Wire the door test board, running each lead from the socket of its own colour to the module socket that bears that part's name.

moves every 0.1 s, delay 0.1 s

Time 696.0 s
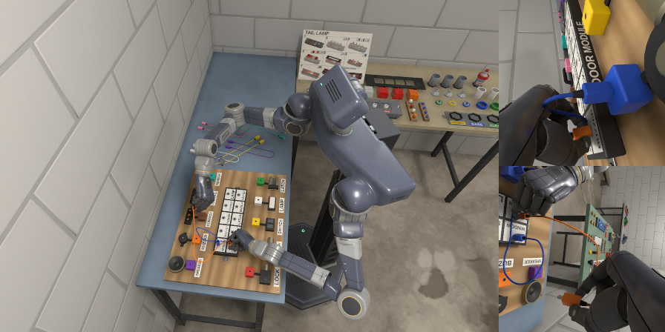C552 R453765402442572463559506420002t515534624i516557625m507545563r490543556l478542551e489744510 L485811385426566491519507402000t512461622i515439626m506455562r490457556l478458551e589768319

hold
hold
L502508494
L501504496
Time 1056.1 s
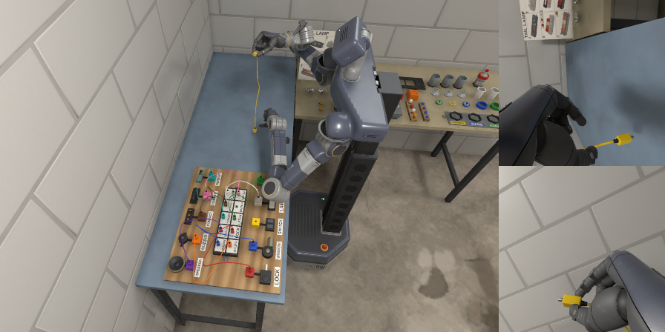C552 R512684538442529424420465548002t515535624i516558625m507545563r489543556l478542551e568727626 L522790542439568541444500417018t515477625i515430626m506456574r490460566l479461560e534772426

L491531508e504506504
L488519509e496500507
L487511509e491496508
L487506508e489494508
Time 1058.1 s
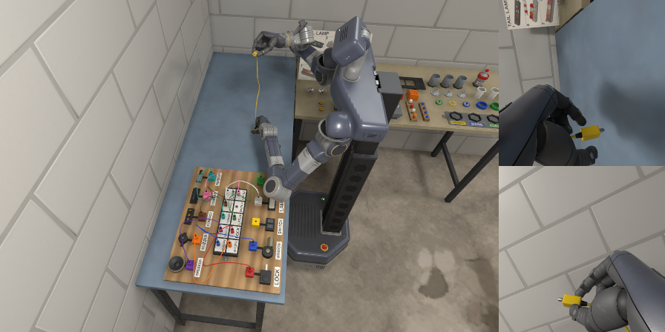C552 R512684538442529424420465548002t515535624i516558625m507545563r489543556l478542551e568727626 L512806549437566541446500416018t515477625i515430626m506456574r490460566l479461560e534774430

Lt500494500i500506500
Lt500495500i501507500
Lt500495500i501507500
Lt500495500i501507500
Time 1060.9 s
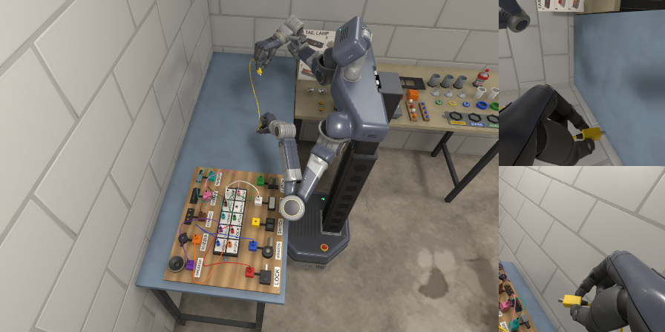C552 R515705539463583459432445451002t514535624i516558625m507545563r489543556l478542551e568733625 L517761504431567528463500407002t515466625i516443626m506455563r490458556l478458551e545756397

R498551505525485508500 L501499500
R498550506525485508500
R497549505525484509500
R495548504524483510500e507518496
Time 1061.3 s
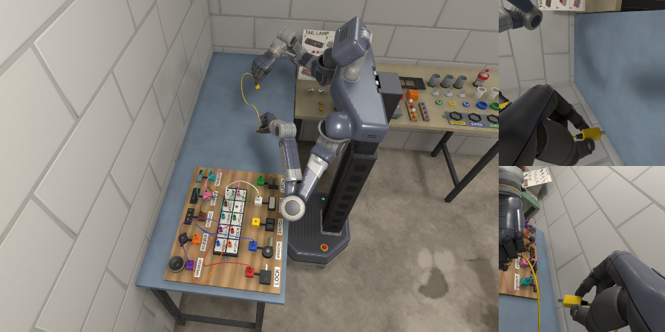C552 R513728542459590483453464420002t514535624i516558625m507545563r489543556l478542551e570743623 L517760504431567527463500407002t515466625i516443626m506455563r490458556l478458551e545756397

R493547504523483510500e508516496
R492546504522483509500e506517496
R492544504521482509500e506515496
R493541504519483509500t502513496e507512497
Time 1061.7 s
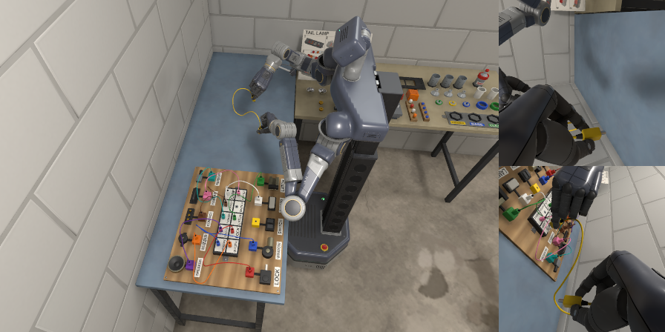C552 R510749545448586502480490402002t513535624i516558625m507545563r489543556l478542551e573752621 L517760504431567527463500407002t515466625i516443626m506455563r490458556l478458551e545756397

R495531503514488507500
R497519502509492504500
R499508501505496502500
R501502500
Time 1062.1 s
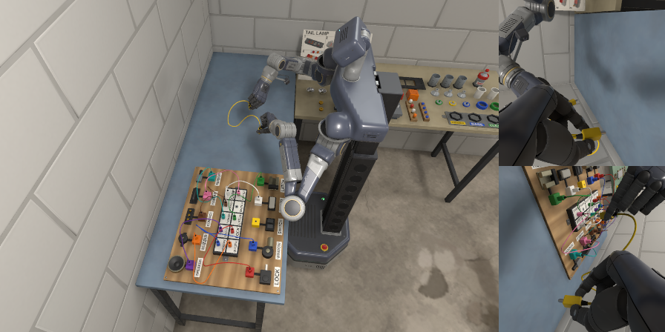C552 R506763547439579509500512401002t514535624i516558625m507545563r489543556l478542551e575756620 L517760504431567527463500407002t515466625i516443626m506455563r490458556l478458551e545756397

hold
hold
R501499500
hold
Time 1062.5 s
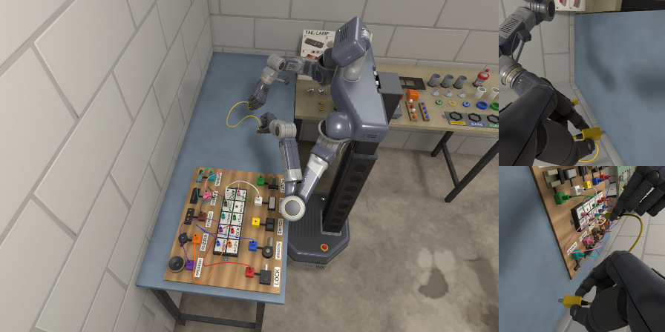C552 R506764547438578510501513401002t514535624i516558625m507545563r489543556l478542551e575756620 L517760504431567527463500407002t515466625i516443626m506455563r490458556l478458551e545756397

R501499501
R501498501 L500499500
hold
hold
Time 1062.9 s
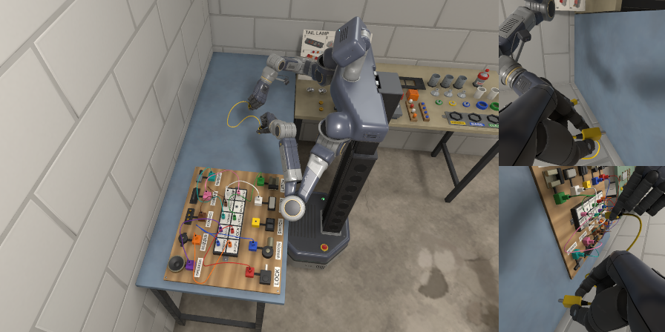C552 R506764547438578510500513401002t514535624i516558625m507545563r489543556l478542551e576756620 L517760504431567527463500407002t515466625i516443626m506455563r490458556l478458551e545756397

R501500500
Rt503514496
B500503501
B501511505
B502522510
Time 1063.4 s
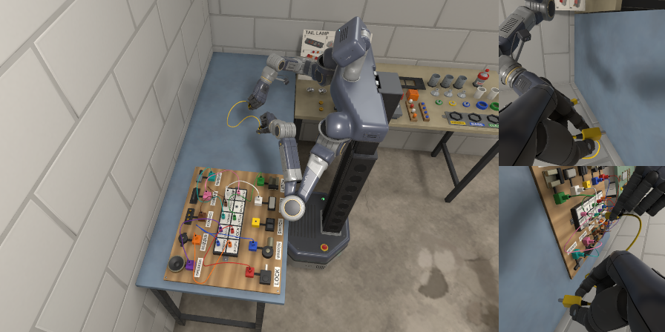C552 R506764547438578510501513401002t514535624i516558625m507545563r489543556l478542551e575756620 L517760504431567527463500407002t515466625i516443626m506455563r490458556l478458551e545756396

B503534515
B504544519
B505552522
B505558524
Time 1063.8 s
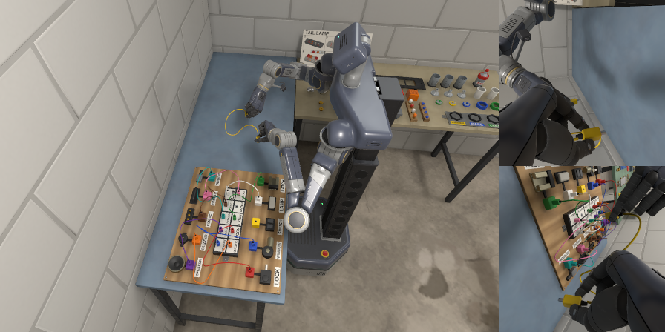C552 R502764529438578507505513401002t515535624i516558625m507545563r489543556l478542551e567756604 L514760486430567524467500405002t515466625i516443626m506455563r490458556l478458551e548756380

B505561526
B505561527
B505559526
B504555524
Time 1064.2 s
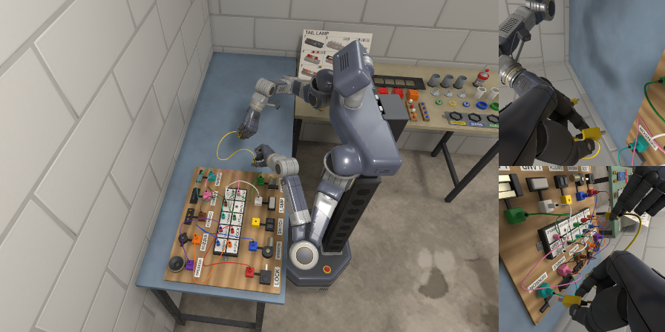C552 R495764493438578502513513402002t515535624i516558625m507545563r489543556l478542551e555756575 L510760452428567519475500403002t515466625i516443626m506455563r490458556l478458551e552755349

B504550522
B504542518
B503532514
B502521509
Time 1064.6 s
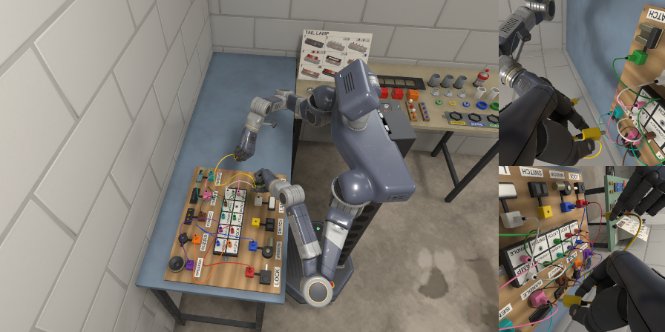C552 R492764463437578498519513403002t515535624i516558625m507545563r489543556l478542551e546756548 L510760422427567514481501402002t515466625i516443626m506455563r490458556l478458551e558756323

B501509504
hold
hold
hold
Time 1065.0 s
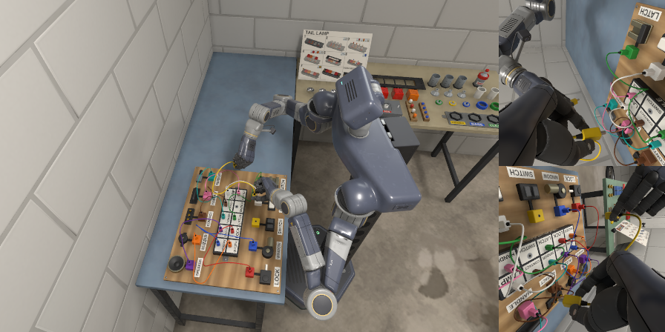C552 R491764456438578497521513403002t515535624i516558625m507545563r489543556l478542551e544756542 L510760415427567513483500401002t515466625i516443626m506455563r490458556l478458551e559755317

L501500498
hold
hold
hold
